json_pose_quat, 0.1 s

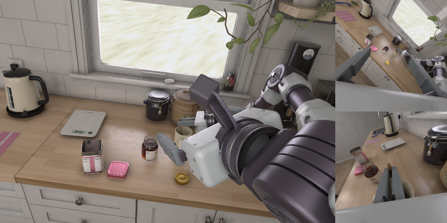R 418 -659 133, 95 -11 -28, -12 -99 0, 7. L 399 -109 497, 34 -85 -41, -83 -48 30, 104. Camera 435 208 712, 3 -85 -52, -99 -9 9
{"right": {"position": [0.418, -0.659, 0.133], "rotation": [0.036, 0.797, -0.047, 0.601], "gripper": 0.007}, "left": {"position": [0.399, -0.109, 0.497], "rotation": [0.374, 0.764, -0.347, 0.394], "gripper": 0.104}}

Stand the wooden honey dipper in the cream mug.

{"right": {"position": [0.417, -0.659, 0.117], "rotation": [0.037, 0.797, -0.048, 0.601], "gripper": 0.000}, "left": {"rotation": [0.375, 0.764, -0.347, 0.394]}}
